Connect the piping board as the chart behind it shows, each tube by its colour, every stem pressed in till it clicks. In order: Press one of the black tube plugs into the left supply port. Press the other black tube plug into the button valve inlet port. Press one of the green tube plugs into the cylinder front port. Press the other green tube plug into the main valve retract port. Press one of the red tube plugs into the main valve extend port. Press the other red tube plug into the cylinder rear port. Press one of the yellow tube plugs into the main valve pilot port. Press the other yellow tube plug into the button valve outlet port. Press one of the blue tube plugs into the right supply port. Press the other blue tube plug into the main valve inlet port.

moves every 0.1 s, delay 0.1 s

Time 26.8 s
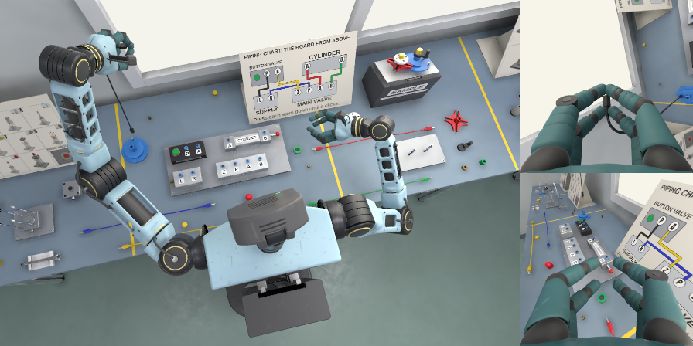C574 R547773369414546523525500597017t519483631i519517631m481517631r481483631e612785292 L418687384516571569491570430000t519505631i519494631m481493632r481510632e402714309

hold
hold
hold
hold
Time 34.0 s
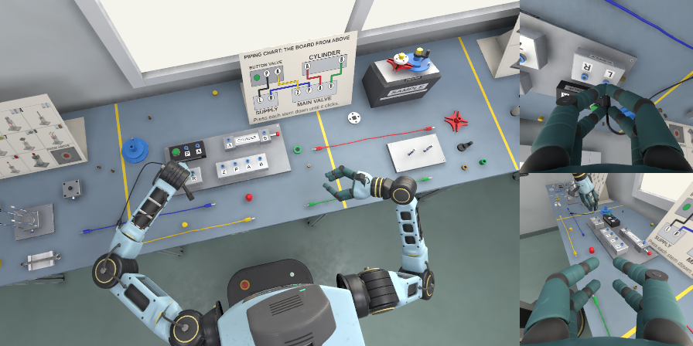C574 R558773321414546523526500597017t519483631i519517631m481517631r481483631e622785243 L432794333483595527416500447000t519505631i519494631m481493632r481510632e403751252

L500508500503500502500
L501516501505500504500
L501517500505500504500
L500513499
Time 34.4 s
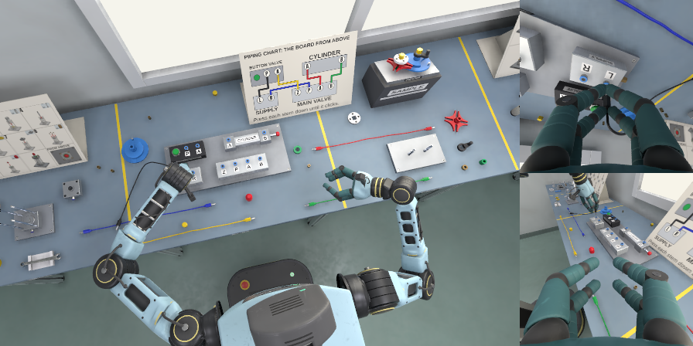C574 R558773321414546523526500597017t519483631i519517631m481517631r481483631e622785243 L432798333481593530416500447000t519505631i519494631m481493632r481510632e403752252

L500509499
L500508499
L500507499
L500506499
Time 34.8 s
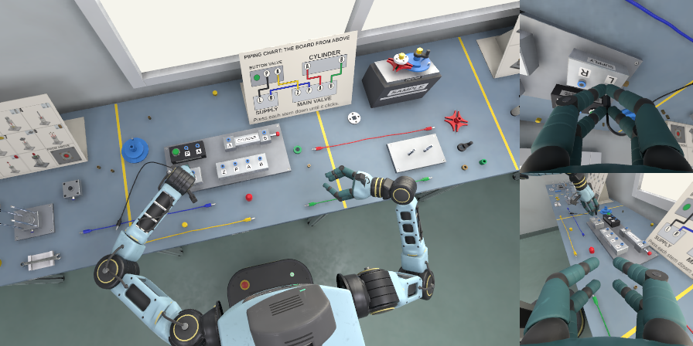C574 R558773321414546523526500597017t519483631i519517631m481517631r481483631e622785243 L432802334479593532416499446000t519505631i519494631m481493632r481510632e403753251

L500505499
hold
hold
L499502499
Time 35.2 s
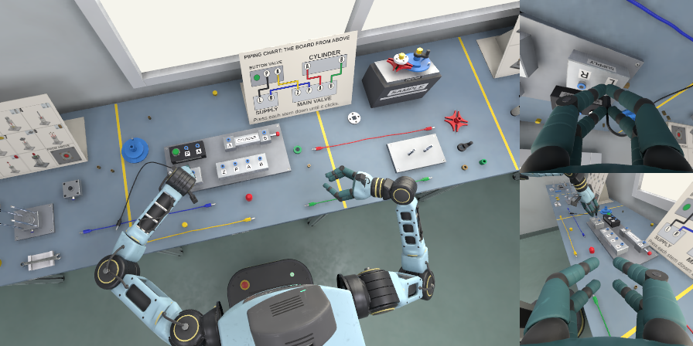C574 R558773321414546523526500597017t519483631i519517631m481517631r481483631e622785243 L432802334479592532416500446000t519505631i519494631m481493632r481510632e404754251

hold
hold
L499504499
L499508500
